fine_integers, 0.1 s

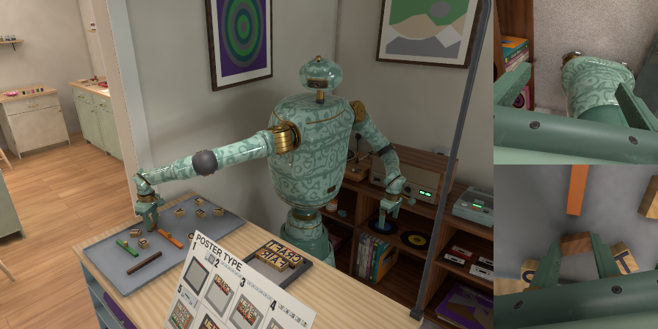R -228 -691 892, 1 0 -100, 45 -89 0, 39. L 331 207 762, 0 0 -100, 0 -100 0, 110. Base. Camera 962 -1146 1711, -70 57 -42, 65 76 -4
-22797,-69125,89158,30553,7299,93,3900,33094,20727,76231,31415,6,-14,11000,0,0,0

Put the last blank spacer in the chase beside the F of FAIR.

-22793,-69130,89738,30550,7303,81,2990,33102,20722,76228,31413,6,-11,11000,4,4,1
